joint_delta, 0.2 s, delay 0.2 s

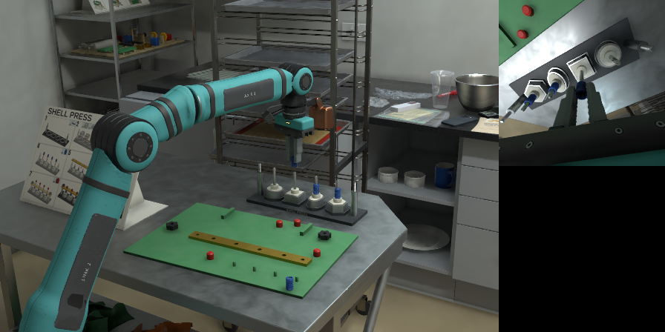R joints -10 26 65 0 90 2, 897 154 150, 0 0 -100, -15 99 0, 15. Camera -188 -1311 799, 50 79 -35, 84 -55 -3

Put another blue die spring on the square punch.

R501500531500469499485
